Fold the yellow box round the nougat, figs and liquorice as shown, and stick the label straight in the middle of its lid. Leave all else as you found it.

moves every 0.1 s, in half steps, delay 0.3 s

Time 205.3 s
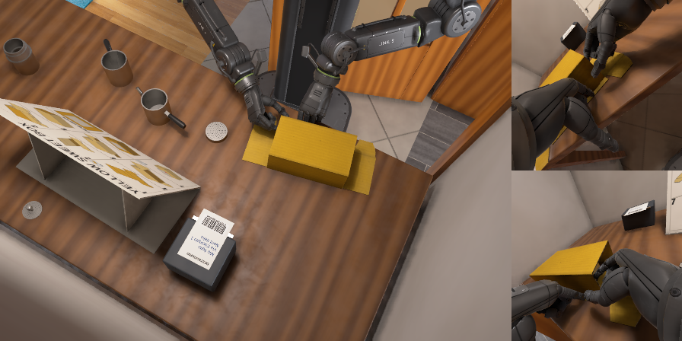C565 R523732389585546474471500404015t512520604i513558605m505537562r492534555l482533550e455688482 L539742399499600499548502588061t512510603i512410603m505463562r491466555l482467550e623690442

Rt500505500i500497500
hold
Rt500505500i500497500
Rt500504500i500497500 Li502505502
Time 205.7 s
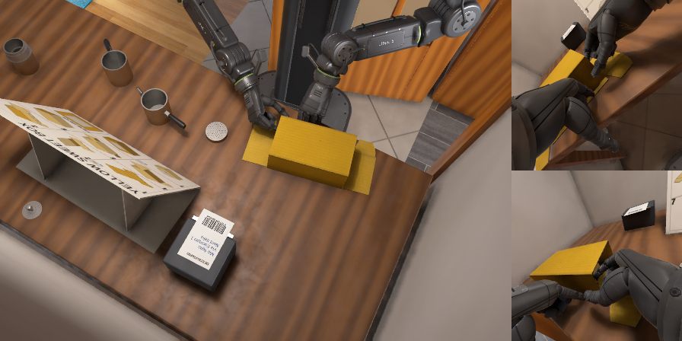C565 R523732389585546474471500404014t513521604i513558605m505537562r492534555l482533550e455688482 L539742399499600499548502588061t512510603i513410604m505463562r491466555l482467550e623690442

Rt500504500i500497500
Rt500504500i500497500
Rt500504500i500497500
Rt500504500i500496500 Li501506502
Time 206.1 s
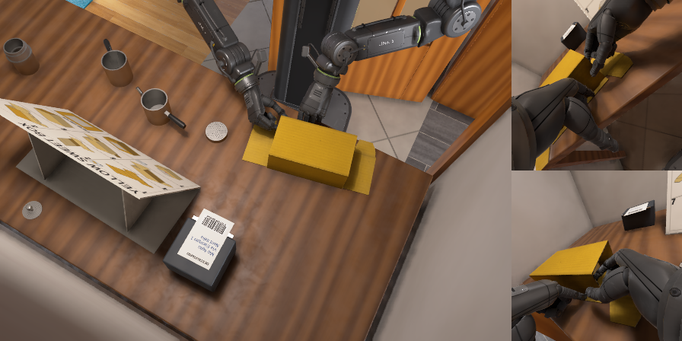C565 R523732389585546474471500404006t513527604i513554605m505537562r492534555l482533550e455688482 L539742399499600499548502588061t512510603i513411604m505463562r491466555l482467550e623690442

Rt500504500i500496500
Rt500504500i500496500
Rt500504500i501496500
Rt500499500i501496500
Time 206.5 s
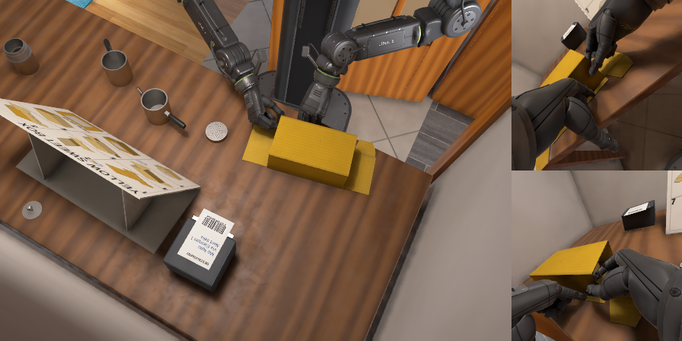C565 R523732389585546474471500404000t513532604i513550605m505537562r492534555l482533550e455688482 L539742399499600499548502588061t512510603i513411604m505463562r491466555l482467550e623690442

Rt500499500i501496500
Ri500496500
Rt500508498i500495498
Rt501515495i502489495m500500497r500500498l501500498
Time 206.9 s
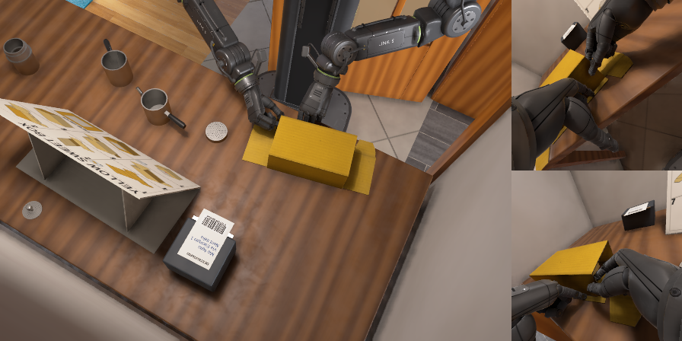C565 R523732389585546474471500404000t513532605i514546606m505537562r492534555l482533550e455688482 L539742399499600499548502588061t512510603i513411604m505463562r491466555l482467550e623690442

Rt502519492i503484491 Li502506502
Ri503484492m500500497r500500497
Rm500500497l501500498 Li502507502
Rr500500498
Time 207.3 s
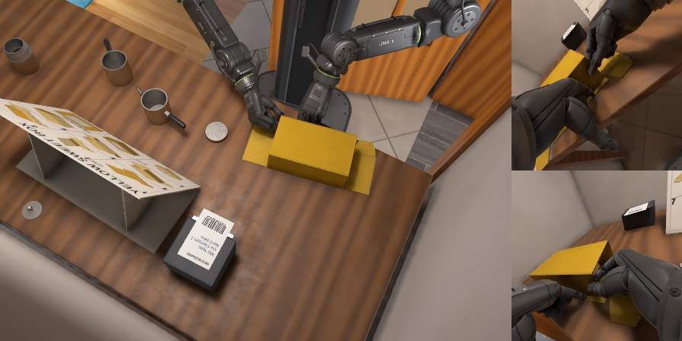C565 R523732389585546474471500404000t513534604i515544605m505537560r492534554l482533549e455688482 L539742399499600499548502588061t512510603i513410604m505463562r491466555l482467550e623690442

Rm500500497r500500498l500500498
hold
Rm500500498r500500498l500500498
Rm500500498r500500498 Li501508502
Li501510502
Rm500501498r500501498l500501498 Li501511503
Li501514504
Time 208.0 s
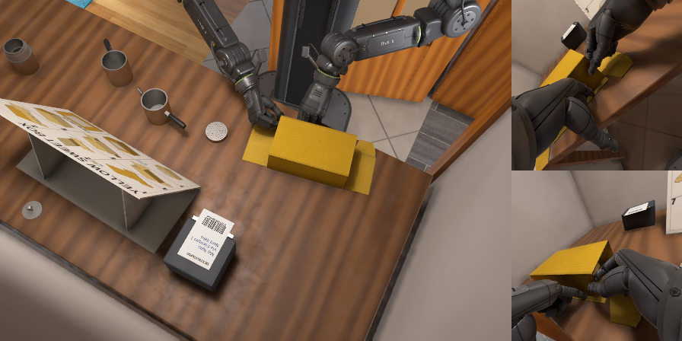C565 R523732389585546474471500404000t513535604i514544605m505537555r492534550l482533545e455688482 L539742399499600499548502588061t512510603i513410603m505463562r491466555l482467550e623690442

Li501516504
Li501514503
Rt502518493r499501499l500501500 Li501513503
L503510505
Li501514503
Li501513503
hold
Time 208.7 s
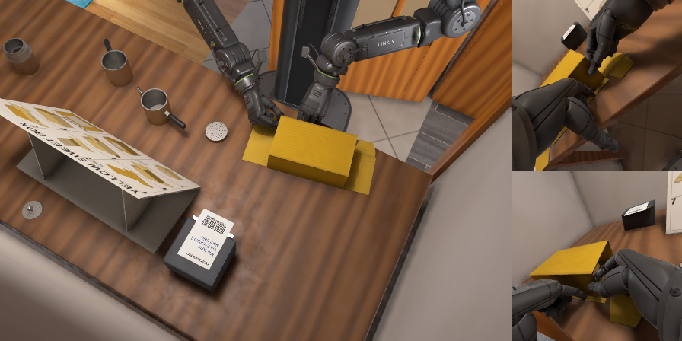C565 R523732389585546474471500404000t513535604i514544605m505538553r491535547l482535543e455688482 L539742398499600499548502588060t512510603i513412604m505463562r491466555l482467550e623690442

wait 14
R500498500
R500496500
hold
R500494500
hold
hold
hold
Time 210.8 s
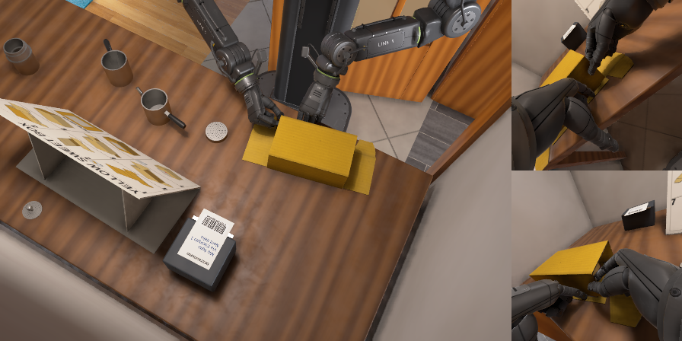C565 R523732389585546474471501404000t513535604i514544605m505538553r491535547l482535543e455688482 L539742398499600499548502588060t512510603i513412604m505463562r491466555l482467550e623690442

hold
hold
Li502513503
hold
hold
R499498503
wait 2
Rt502517492i503484493r500501500
hold
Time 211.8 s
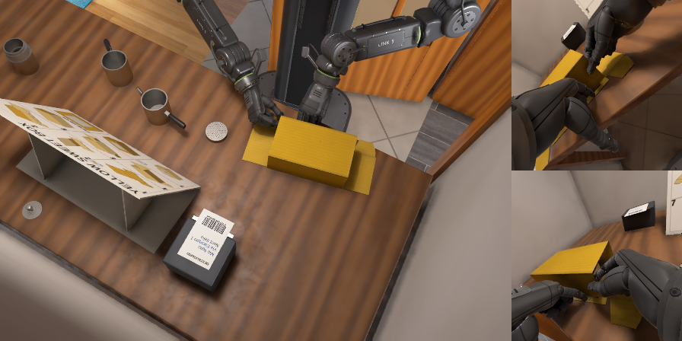C565 R523731389585546474471501404000t513536604i514545605m505538553r491536547l482535543e455687482 L539742398499600499548502588060t512510603i513412604m505463562r491466555l482467550e623690442

hold
hold
hold
hold
hold
Li501513503
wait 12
R501502502
R501504502
R501506502
R501506502
R500506500
R498506501
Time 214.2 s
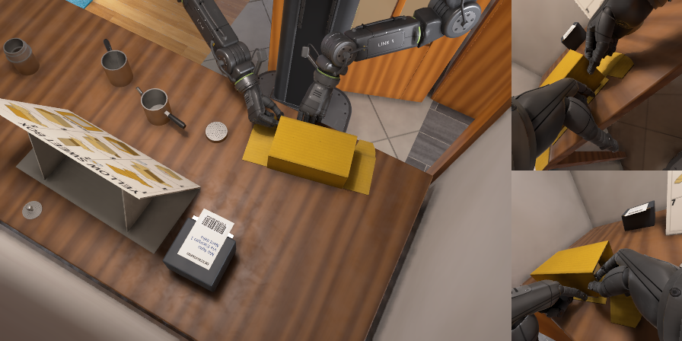C565 R523732389585546474471501404000t513536604i514545605m505538553r491536547l482535543e455688482 L539742398499600499548502588060t512510603i513412604m505463562r491466555l482467550e623690442

hold
hold
R500502500
hold
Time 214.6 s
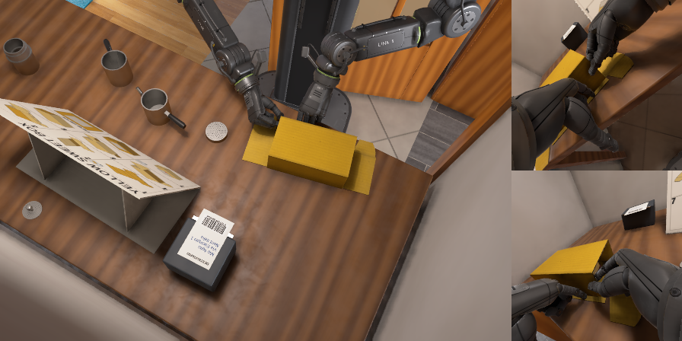C565 R523733389585545474471500404000t513535604i514545605m505538553r491536547l482535543e456688482 L539742398499600499548502588060t512510603i513412604m505463562r491466555l482467550e623690442

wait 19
Rt500517493i503483492
hold
hold
hold
hold
Rt500509497i501491497
Rt500500499i500499500
Rt500499500i500501500
R501502502t500499500i500501500
Rt500498500i500502500
Rt500498500i500503500
Rt500491500i499509499m500499503r500498502l500500501
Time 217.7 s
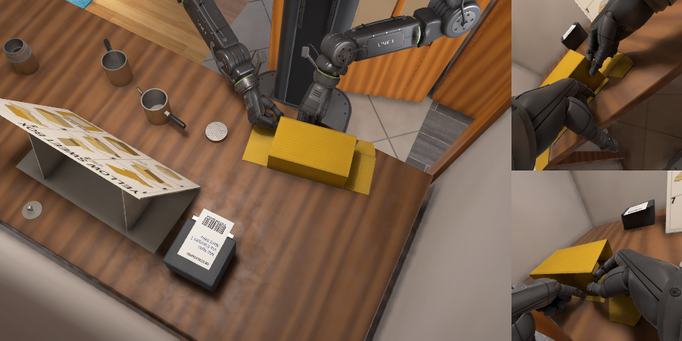C565 R523733389585546474471501404000t513533604i515547606m505538553r491536547l482535543e456688482 L539742398499600499548502588060t512510603i513412604m505463562r491466555l482467550e623690442

Rt500488500i499511500r500498503l501498503
Rt499490500m500499506r500499505l501498504
Ri499504500m500499506l500499502
Rm500500505r500500502l500500501
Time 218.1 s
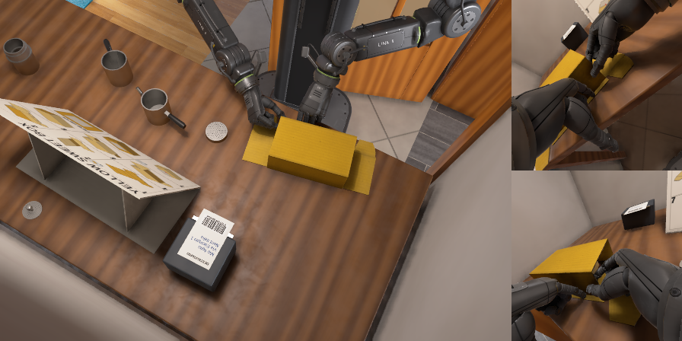C565 R523733389585546474471501404008t513525605i514555605m505537555r491534549l482534544e456688482 L539742398499600499548502588060t512510603i513412604m505463562r491466555l482467550e623690442

Rr500500502l500500501
hold
Rm500500501r500500502l500500501
Rl500500501
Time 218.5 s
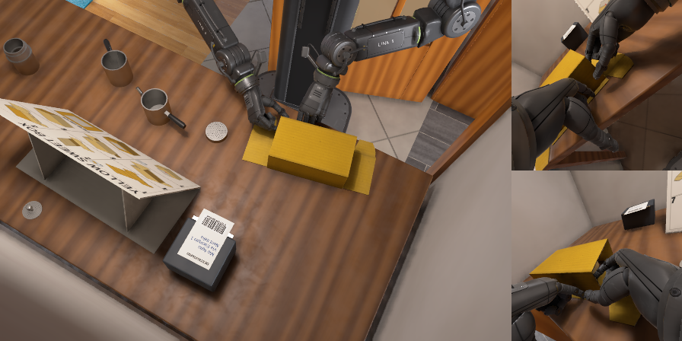C565 R523733389585546474471501404015t512520604i513559605m505536561r491534554l482533548e456688482 L539742398499600499548502588060t512510603i513412604m505463562r491466555l482467550e623690442

Rr500500501l500500501
Rr500500501l501500501
Rl501500501
hold
Rl500500501
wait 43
R498498501 L506508506
R480492505 L514496508
R461486509 L526484512
R450484509499498503500 L545474513
R448486506501498509500 L562470507
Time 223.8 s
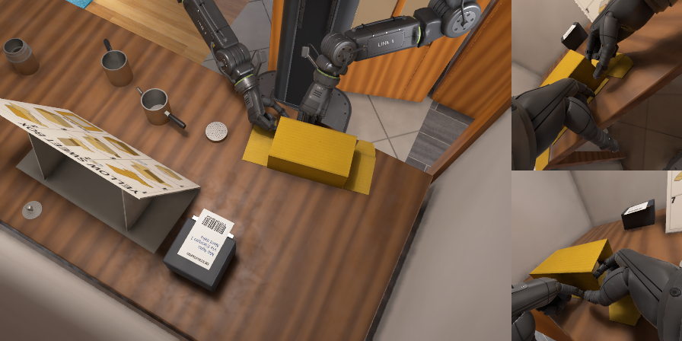C565 R522733389585546474471501404015t512520604i513559605m505536562r491534555l482533550e455687482 L539742399499600499548502588060t512510603i513412604m505463562r491466555l482467550e623690442

R455490499502496515500 L582470497
R465496493504494523500 L596476489i499498500e589436484
R478500487507492531500 L606480479499498498500i499489498e593424477
R490506483508492537500 L610486469500496500500i499488497
